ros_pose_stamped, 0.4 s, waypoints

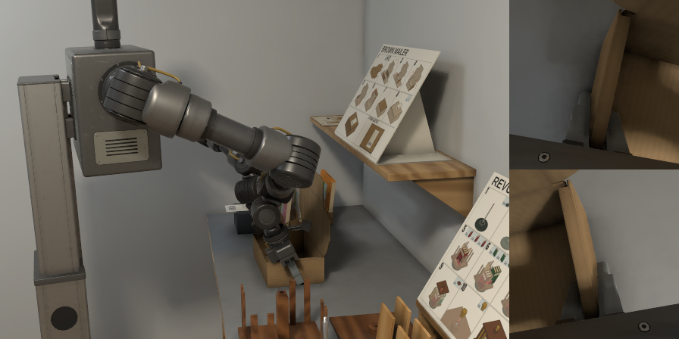R 487 -95 20, 40 -7 -91, -16 -99 0, 9. L 523 132 21, 41 -6 -91, -15 -99 0, 10. Base. Camera -111 -1597 711, 30 93 -23, 95 -31 -3
right_pose: {position: {x: 0.4872, y: -0.0947, z: 0.0196}, orientation: {x: 0.975, y: -0.081, z: 0.207, w: 0.018}}
right_gripper: {position: 0.0092}
left_pose: {position: {x: 0.5230, y: 0.1324, z: 0.0205}, orientation: {x: 0.974, y: -0.074, z: 0.213, w: 0.014}}
left_gripper: {position: 0.0097}
base: {forward: 0.0000, left: 0.0000, turn_left: 0.000}

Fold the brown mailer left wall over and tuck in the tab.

right_pose: {position: {x: 0.4910, y: -0.0960, z: 0.0216}, orientation: {x: 0.969, y: -0.082, z: 0.233, w: 0.018}}
right_gripper: {position: 0.0262}
left_pose: {position: {x: 0.5274, y: 0.1331, z: 0.0205}, orientation: {x: 0.969, y: -0.076, z: 0.236, w: 0.021}}
left_gripper: {position: 0.0257}
base: {forward: 0.0000, left: 0.0000, turn_left: -0.001}
